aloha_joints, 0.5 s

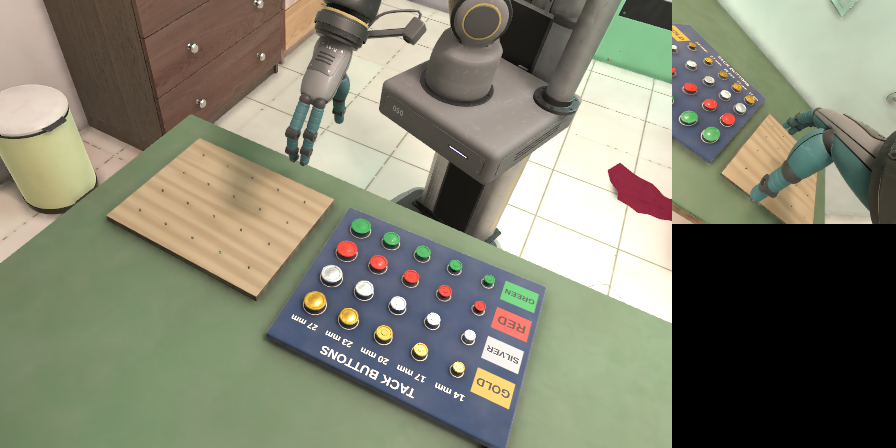R joints 48 8 59 106 -3 31 -7, 516 96 137, 3 1 -100, 95 31 3, 81, tips 13 -10 103, 20 89 104, 6 89 105. Torso joints 449. Base. Camera 863 470 553, -48 -45 -75, -74 66 7
[0.833, 0.142, 1.037, 1.854, -0.045, 0.541, -0.129, 1.00, 0.013, -0.010, 0.103, 0.020, 0.089, 0.104, 0.006, 0.089, 0.105, 0.449, 0.000, 0.000, 0.000]

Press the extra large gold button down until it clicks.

done
